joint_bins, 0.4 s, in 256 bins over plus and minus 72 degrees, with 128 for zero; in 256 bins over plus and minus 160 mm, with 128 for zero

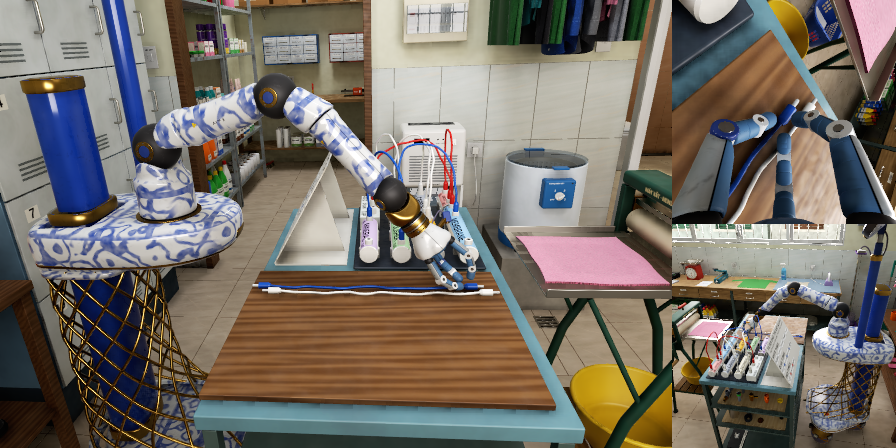R joints 10 64 -3 73 44 5 17, 776 -137 839, 64 -10 -77, 24 -92 32, 21, tips 0 -19 147, 16 9 147, -16 9 146. Torso joints 564. Base. Camera 582 -1065 1345, -8 93 -37, 100 7 -4

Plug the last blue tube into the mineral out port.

134 129 143 133 124 112 123 37 128 128 128 128 128 128 128 128 128 128 128 128 128
